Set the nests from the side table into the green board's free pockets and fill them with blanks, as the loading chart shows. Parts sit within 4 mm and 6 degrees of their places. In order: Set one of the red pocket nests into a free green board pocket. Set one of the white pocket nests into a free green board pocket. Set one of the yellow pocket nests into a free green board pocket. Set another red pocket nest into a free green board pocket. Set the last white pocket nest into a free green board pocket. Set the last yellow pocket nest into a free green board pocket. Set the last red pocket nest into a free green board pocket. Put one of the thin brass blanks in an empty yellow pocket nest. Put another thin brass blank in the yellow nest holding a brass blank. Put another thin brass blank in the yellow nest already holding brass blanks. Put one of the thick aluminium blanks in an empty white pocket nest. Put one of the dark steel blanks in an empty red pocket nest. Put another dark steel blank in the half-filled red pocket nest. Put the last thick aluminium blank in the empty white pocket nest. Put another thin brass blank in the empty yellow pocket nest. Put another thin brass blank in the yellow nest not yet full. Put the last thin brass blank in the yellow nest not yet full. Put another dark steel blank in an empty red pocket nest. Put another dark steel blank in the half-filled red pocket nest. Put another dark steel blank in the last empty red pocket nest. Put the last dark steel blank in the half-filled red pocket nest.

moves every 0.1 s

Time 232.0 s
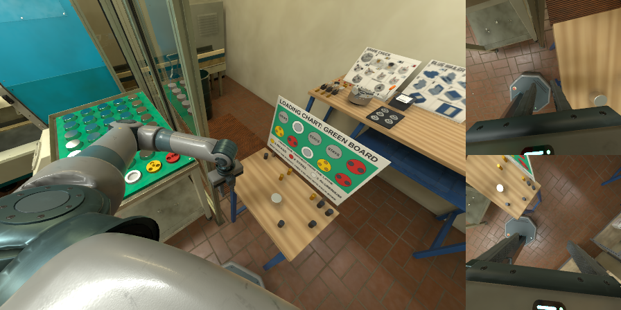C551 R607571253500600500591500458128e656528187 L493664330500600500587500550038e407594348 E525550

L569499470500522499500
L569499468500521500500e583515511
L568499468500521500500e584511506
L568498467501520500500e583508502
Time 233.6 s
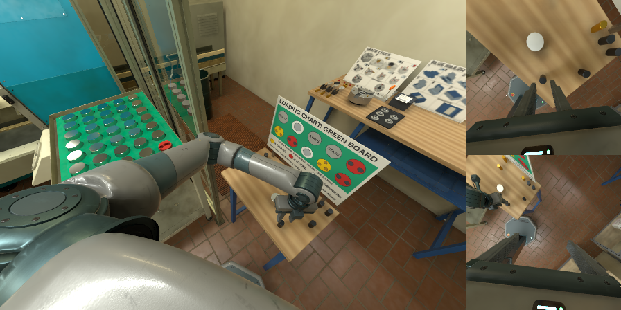C551 R607571253500600500591500458128e655528188 L549670303500600500600500499038e474605344 E525550

L499505500
L498511500
L498520501
L498525501e498508495
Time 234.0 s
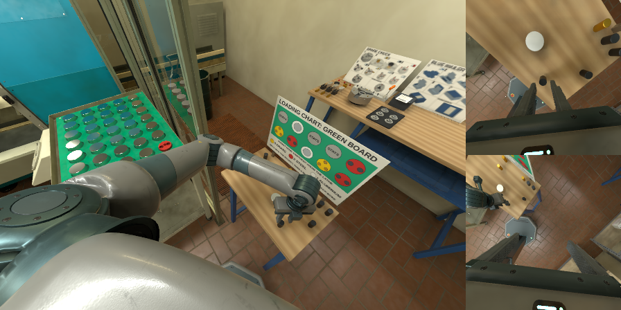C550 R607571253500600500591500458128e655528188 L549674303500600500600500499038e474606343 E525550

L498527500
L498526500
L499521499
L499516500
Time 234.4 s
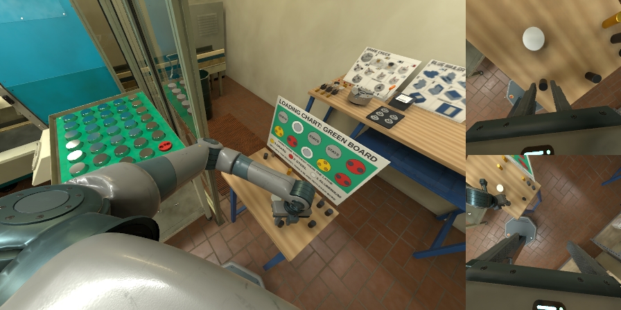C550 R607571253500600500591500458128e655528188 L549682304500600500600500499038e473609341 E525550

L499511499
L499507499
hold
hold
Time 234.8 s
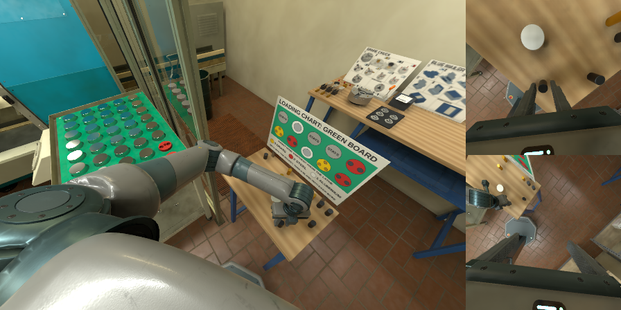C550 R607571253500600500591500458128e655528188 L549685303500600500600500499038e472611340 E525550

hold
L498499500500500500462
hold
hold
hold
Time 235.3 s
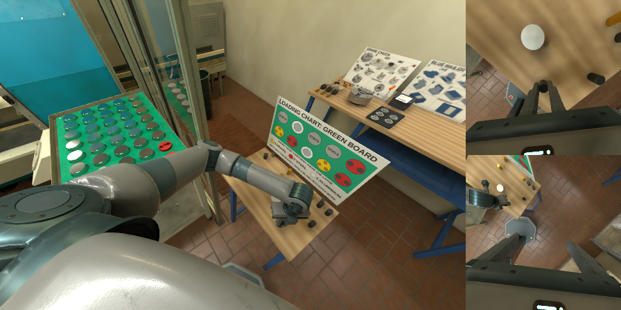C550 R607571253500600500591500458128e655528188 L549685304500600500600500499023e472611340 E525550

L499497499
L499493499
L499485499
L499476500
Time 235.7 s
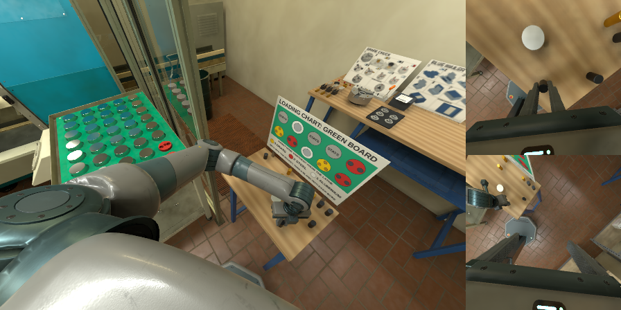C551 R607571253500600500591500458128e655528188 L549682303500600500600500499023e472610341 E525550

L499470500
L499466499
L498469499e507484508
L498474499
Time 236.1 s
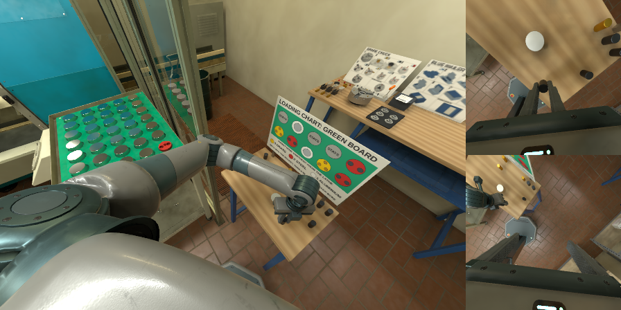C551 R607571253500600500591500458128e655528188 L549673303500600500600500499023e473607343 E525550

L498482499
hold
L499495500
hold
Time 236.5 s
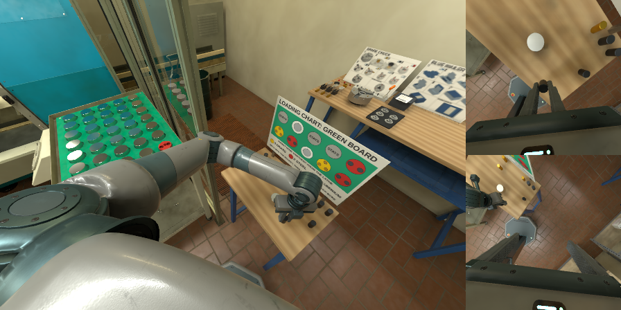C551 R607571253500600500591500458128e655528188 L549669303500600500600500499023e474604344 E525550

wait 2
L498494500
L496489501
L488482505501499500500
L478479509500498500500
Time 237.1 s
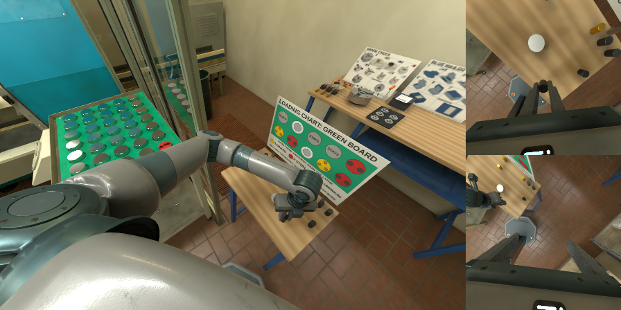C551 R607571253500600500591500458128e655528188 L548667304500600500600500499023e473603345 E525550

L464480517500493500500
L451484524500489500500
L440490529500485500500e438494515
L434495530500482500500e430493513
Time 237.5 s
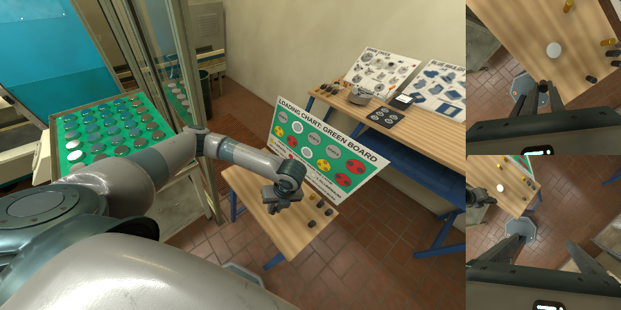C551 R607571253500600500591500458128e655528188 L534662311501600500600499509023e459601350 E525550

L432498531500480501500
L432499531500479501500
L431499531500479501500
L431499530500478500500
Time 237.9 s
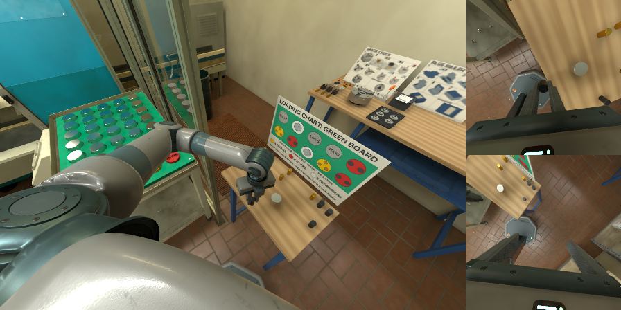C551 R607571253500600500591500458128e656528187 L514661321500600500595500531023e435599352 E525550

L430499530500478500500e419485491
L430499528500477500500e420481487
L429499527500477501500e421479483
L429499525500476500500e423476478
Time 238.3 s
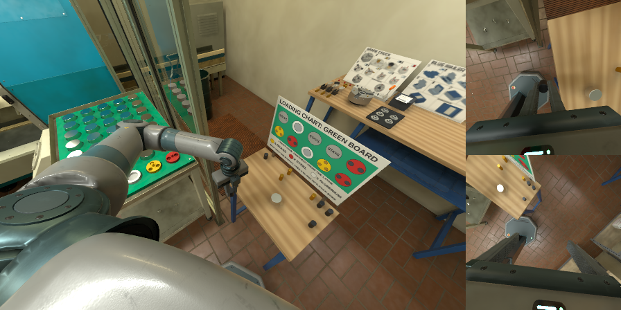C551 R607571253500600500591500458128e656528187 L492661330500600500584500554023e408594348 E525550

L427499523500476501500
L427499521500475500500
L427499518500475500500
L426499515500475500500
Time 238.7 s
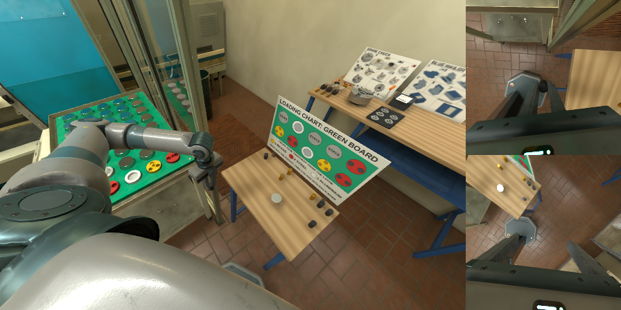C551 R607571253500600500591500458128e656528187 L471661337500600500569500572023e384585339 E525550

L426499513501475501500
L425499512501475501500
L426499511500475501500
L425499510500475500500
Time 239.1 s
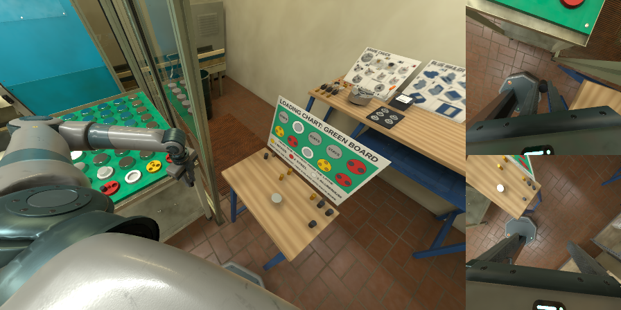C551 R608571253500600500591500458128e656528187 L445662342500600500543500590023e365573325 E525550

L425498508500475500500
L425498507501475500500
L425498506500476500500
L425498506500476500500
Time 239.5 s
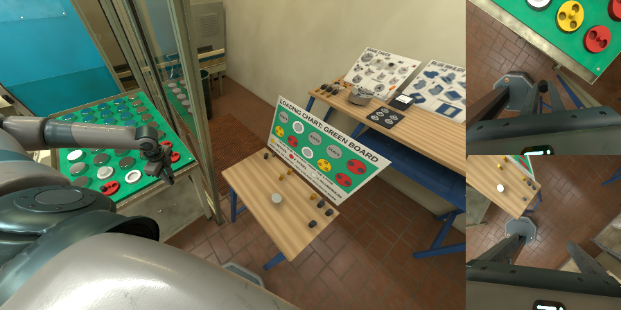C551 R608571253500600500591500458128e656528188 L421661345500600500516500599023e352558311 E525550

L425499505500476500500
L425499504501476500500
L425498504501477501500e487467469
L425498503500478501500e489471471
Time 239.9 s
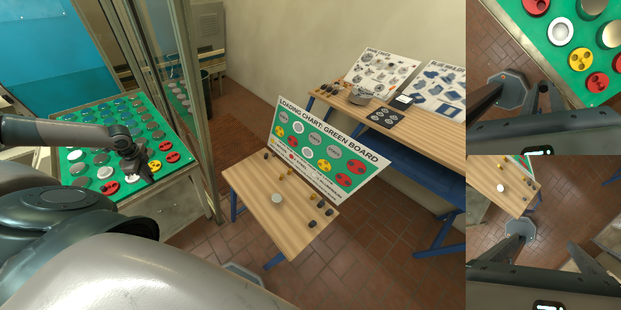C550 R608571253500600500591500458128e656528188 L397662347500600500490500599023e346544300 E525550

L425498504500478501500e492477475
L425499503500479500500e494478478
L425499503501479500500e495482480
L426499503501480500500
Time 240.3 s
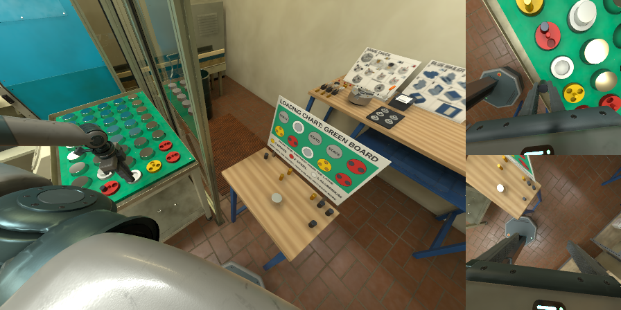C550 R608571253500600500591500458128e656528188 L373661348500600500466501594023e344537293 E525550

L430502502501482501500
L435507502500485501500
L449515501500490501500
L463520501
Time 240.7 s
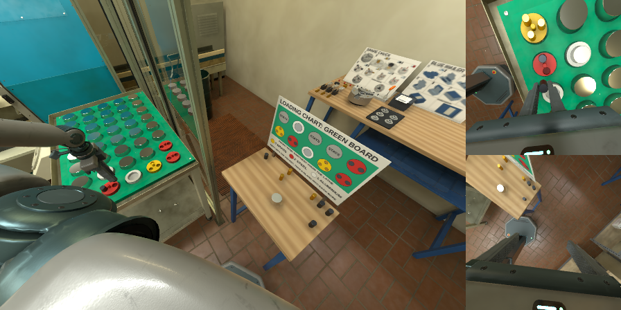C550 R608571253500600500591500458128e657528188 L352664349501600500450501586023e344536291 E525550

L479521500
L490517499
L497510498
hold
